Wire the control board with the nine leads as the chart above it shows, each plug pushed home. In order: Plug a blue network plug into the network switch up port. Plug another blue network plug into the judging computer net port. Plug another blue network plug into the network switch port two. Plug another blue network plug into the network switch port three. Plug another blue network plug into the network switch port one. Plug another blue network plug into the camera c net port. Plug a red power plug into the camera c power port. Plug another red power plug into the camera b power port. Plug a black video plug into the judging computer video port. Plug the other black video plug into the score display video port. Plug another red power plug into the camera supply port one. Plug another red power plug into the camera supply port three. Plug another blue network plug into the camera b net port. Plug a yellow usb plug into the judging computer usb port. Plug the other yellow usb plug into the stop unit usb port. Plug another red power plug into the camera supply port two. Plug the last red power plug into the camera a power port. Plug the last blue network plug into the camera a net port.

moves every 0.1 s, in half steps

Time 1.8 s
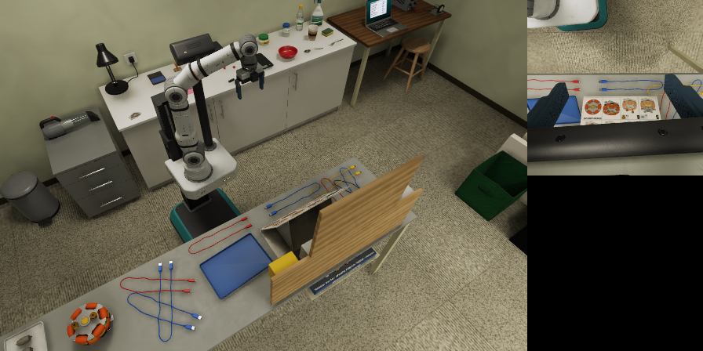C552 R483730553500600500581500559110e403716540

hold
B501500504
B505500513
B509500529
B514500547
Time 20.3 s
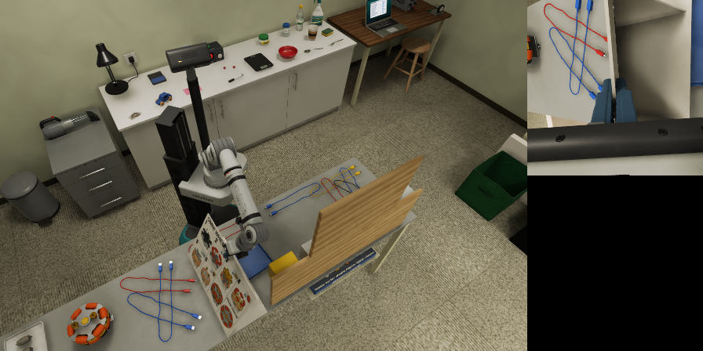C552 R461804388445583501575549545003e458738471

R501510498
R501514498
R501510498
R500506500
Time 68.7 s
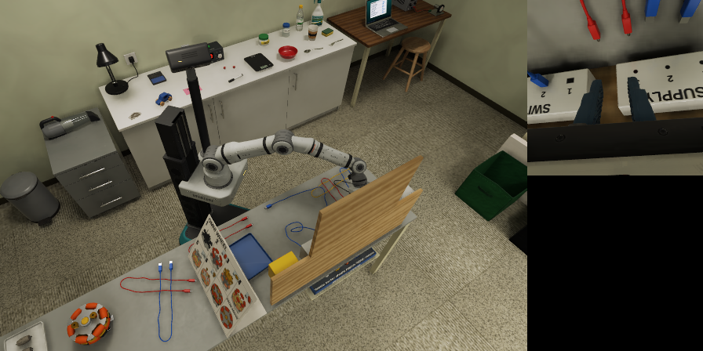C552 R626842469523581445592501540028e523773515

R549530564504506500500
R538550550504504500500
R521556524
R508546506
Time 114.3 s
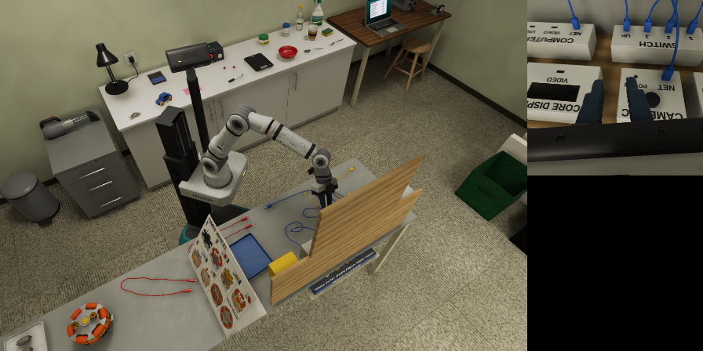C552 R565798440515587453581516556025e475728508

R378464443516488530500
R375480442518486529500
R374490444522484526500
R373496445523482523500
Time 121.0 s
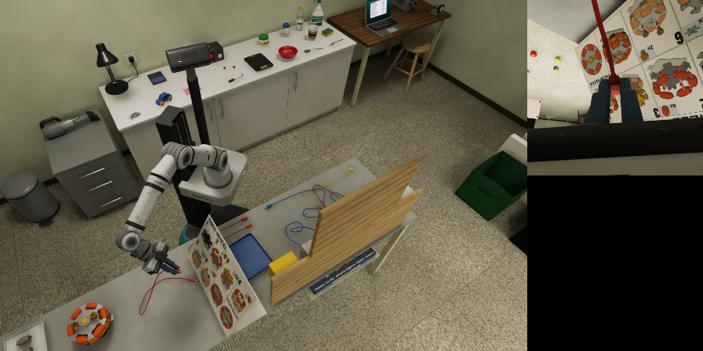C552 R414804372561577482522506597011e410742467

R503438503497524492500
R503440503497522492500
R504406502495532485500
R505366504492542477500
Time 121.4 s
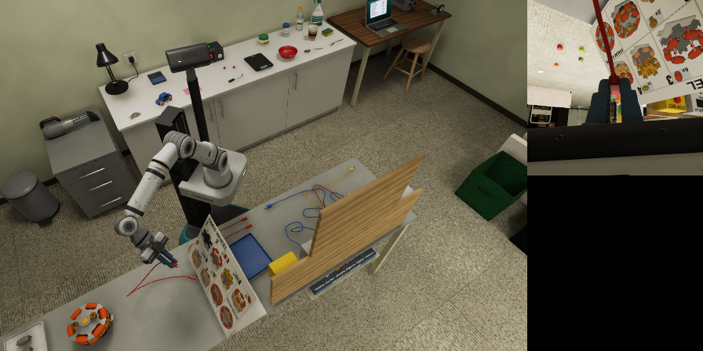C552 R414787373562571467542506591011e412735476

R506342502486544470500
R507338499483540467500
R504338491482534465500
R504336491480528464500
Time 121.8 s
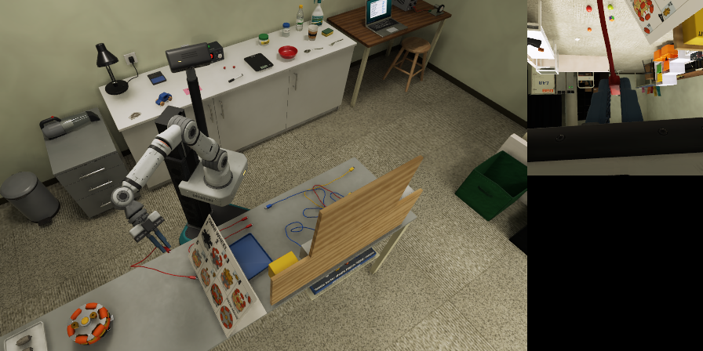C552 R415754372564552443566503575011e416726490

R503336488476520464500
R504336486471512464500
R502336490470506464500
R496334498469502465500
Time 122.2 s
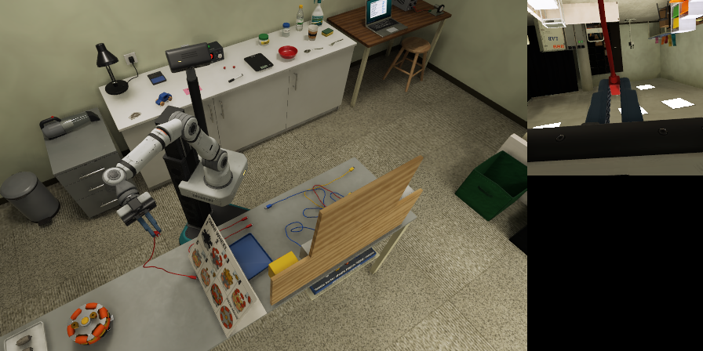C552 R416721371568523430572499570011e416725493

R478332517468502467500
R458334534468500472500
R438348556472500478500
R430368570477500482500
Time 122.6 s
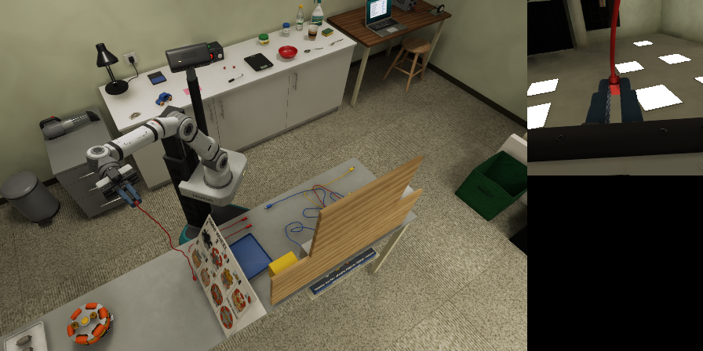C552 R407689379570497428572499570011e412725494

R434398581483502489500
R443426585487502495500
R466458583494500500500
R488482577501498503500
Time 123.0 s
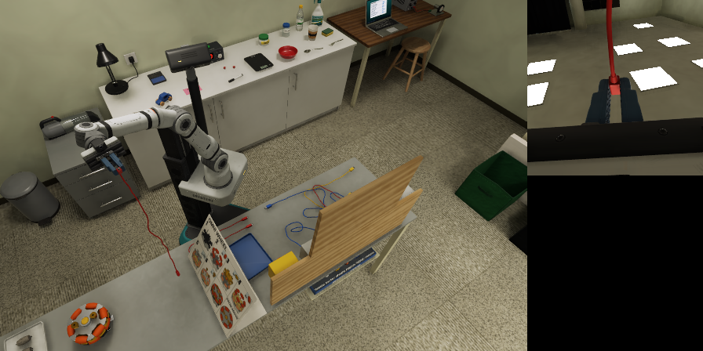C552 R397676396569490428572502569011e410724501

R498496568505498504500
R494498560506500507500
R476498559506502507500
R465496563508502508500
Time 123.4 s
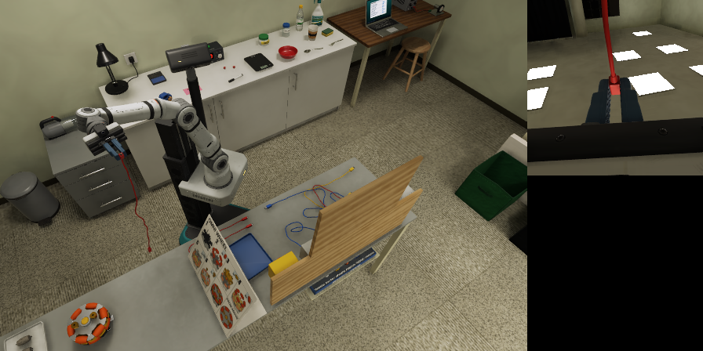C552 R394675409569495427573502569011e413721509

R472498577508500506500
R494498588510498506500
R528498600508494506500
R552498606508490506500
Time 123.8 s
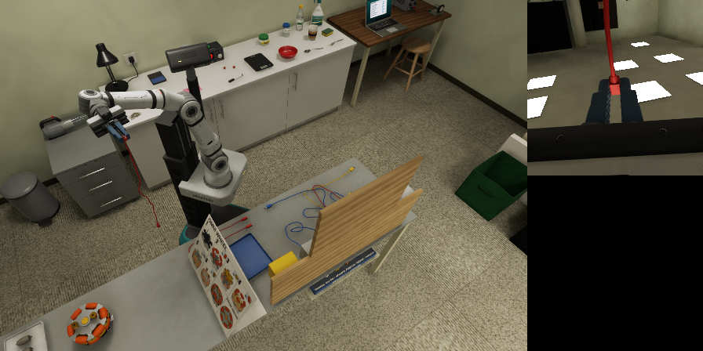C552 R395675428570502429571500570011e417719517

R573498600507484505500
R588498591505480504500
R597498575503478503500
R600498563501478503500
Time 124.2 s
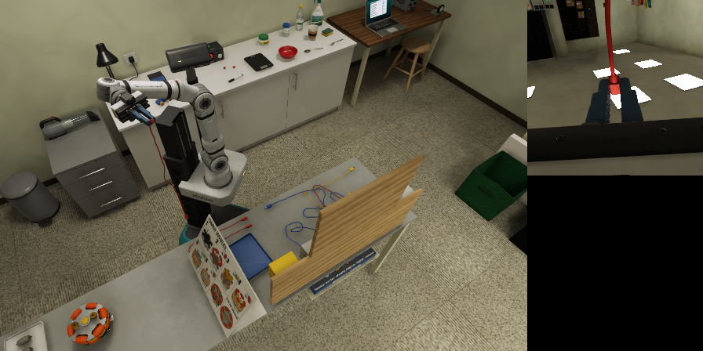C552 R412674445578506438562500579011e431716527

R605498554500474500500
R611498550500472500500
R622498540502468501500
R628496525502468501500
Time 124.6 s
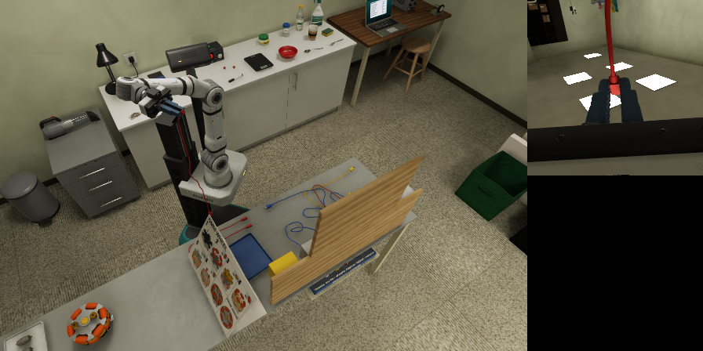C552 R436674454589506455545499589011e441717535

R631496509502468501500
R632496496502470501500
R633500492502470501500
R636502491501470503500
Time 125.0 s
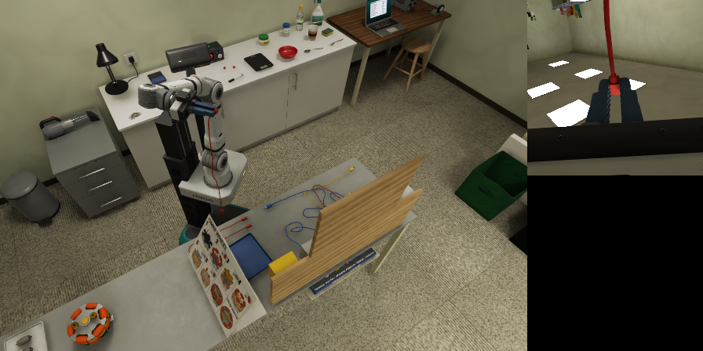C552 R463674454597507476524498597011e440717541

R642506498499470502500
R642508502499470502500
R624506499500472500500
R595500490502476501500
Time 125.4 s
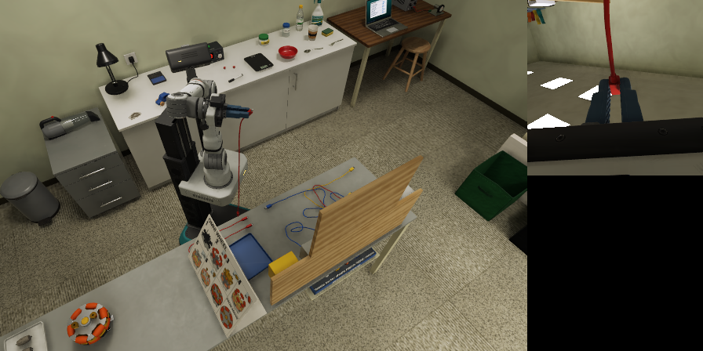C552 R490675455600508496504499600011e434717538

R569496474500480500500
R555496466499484502500
R556500458499486502500
R563502459499486502500
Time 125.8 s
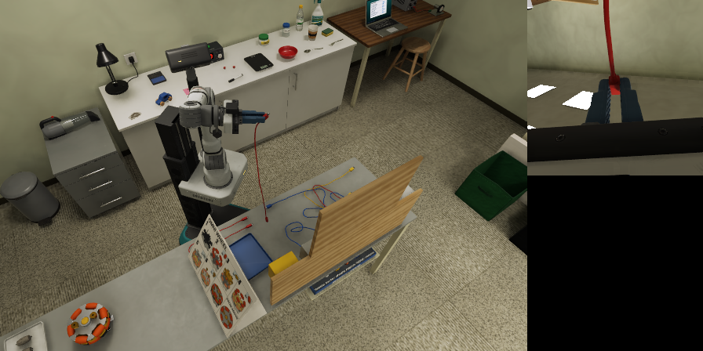C552 R502674448599510508492499600011e434716524

R573504465498486499500
R576506473498488499500
R571508484499490502500
R558506491499492502500
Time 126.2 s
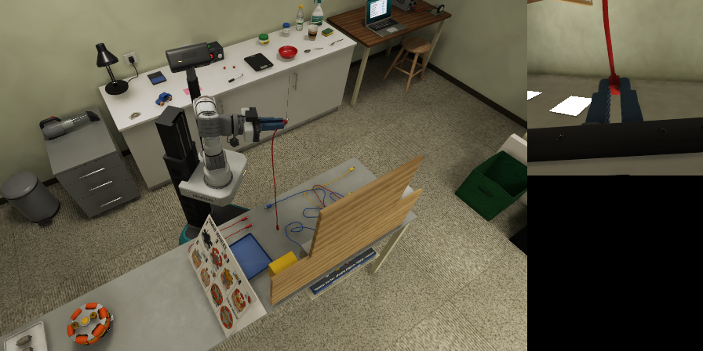C552 R517676443598511516483500599011e438718511

R534504497
R512502498
hold
hold
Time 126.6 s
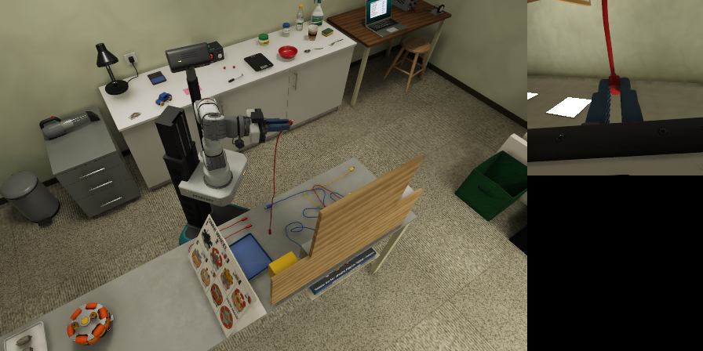C552 R519676443598511518482500598011e440719508

hold
hold
hold
hold
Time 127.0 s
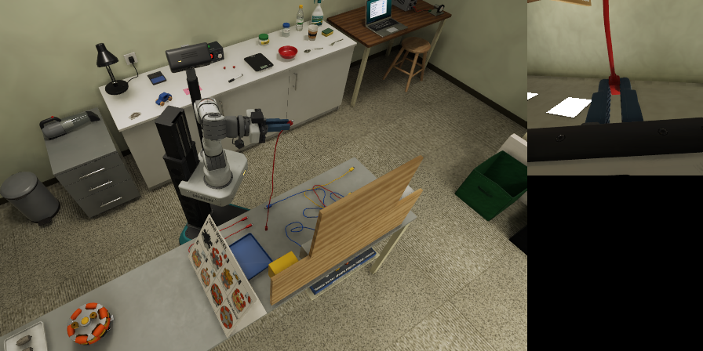C552 R519676443598511517482500598011e440719508

hold
R500504500
R506532500498500504500
R514566502499500508500
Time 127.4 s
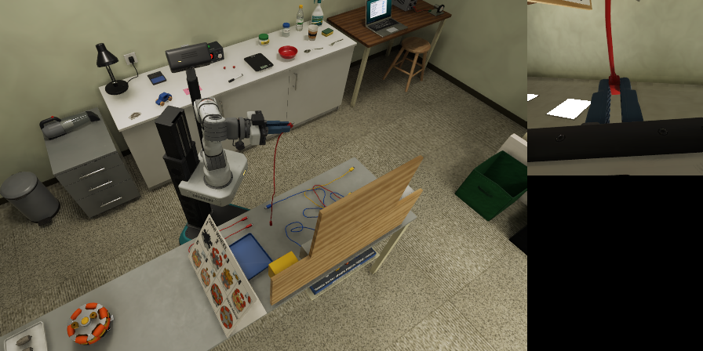C552 R520680443598512517482500598011e440719509

R525602513498500514500
R533622525497498523500
R552620541495498539500
R569610552496500552500
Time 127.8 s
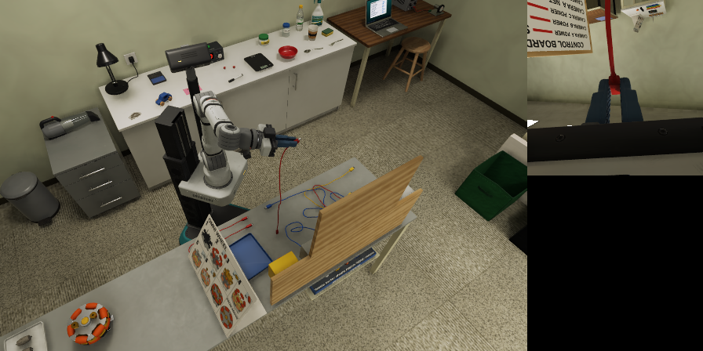C552 R529703449593532518482499598011e438717517

R572604562503512560500
R560604568508528560500
R540604575509542556500
R524606577506552548500
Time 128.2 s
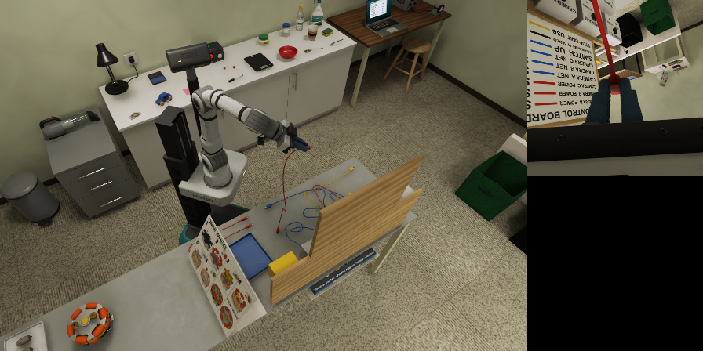C552 R540725463576565502506490599011e437717525

R513602574501556535500
R508594568492556525500
R521596537491552516500
R539604501494548510500
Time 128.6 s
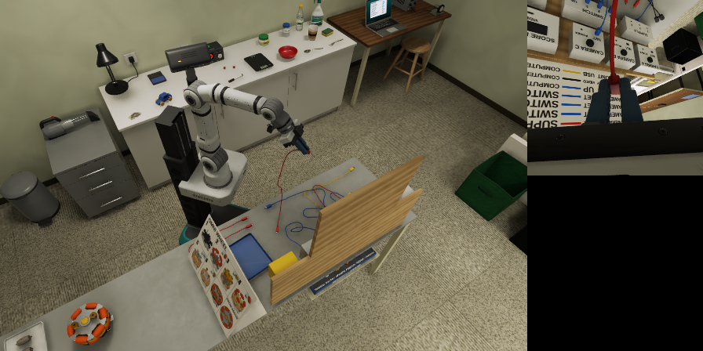C552 R544745473560575473543498590011e428717533

R551612467501544509500
R554614453505538509500
R551616450506534507500
R548618451504532506500
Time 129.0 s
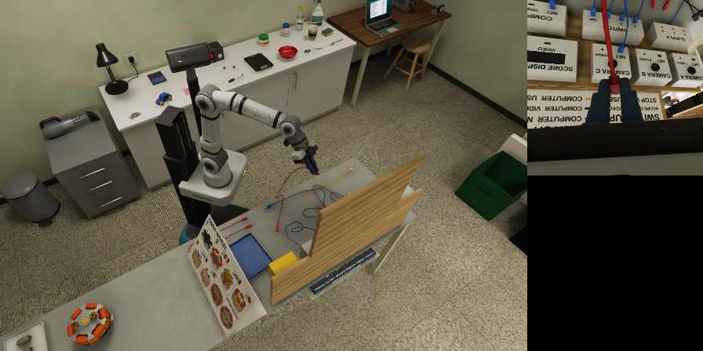C552 R555769464547579461566499575011e441717526

R546620456502532505500
R546622463502530505500
R543626468502526505500
R540626471501524503500
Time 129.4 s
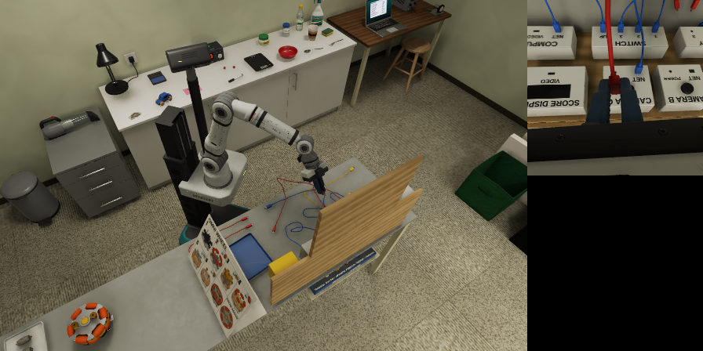C552 R564794457535582454579500561011e459720519

R542620466502520501500
R550608453500516500500
R554580432500510500500
R553552420
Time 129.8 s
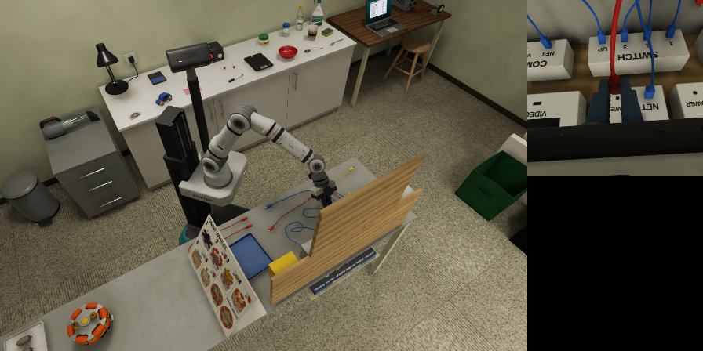C552 R575814446530582451585501552011e477728510

R541528428
R528518447
R516506472
hold
